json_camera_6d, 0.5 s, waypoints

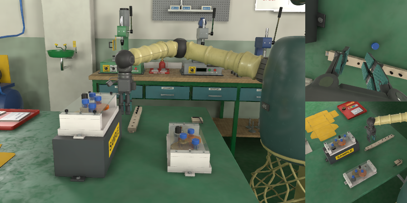R -126 36 1253, -1 97 25, 5 -24 97, 46. Base. Camera 1271, 2 -97 -25
{"arm": {"position": [-0.126, 0.036, 1.253], "rotation": [-0.999, -0.019, 0.049, 0.052, -0.245, 0.968], "gripper": 0.046}, "base": [0.000, 0.000, 0.000]}

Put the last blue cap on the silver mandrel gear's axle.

{"arm": {"position": [-0.181, 0.033, 1.315], "rotation": [-0.999, -0.023, 0.033, 0.038, -0.253, 0.967], "gripper": 0.046}, "base": [0.000, 0.000, 0.000]}
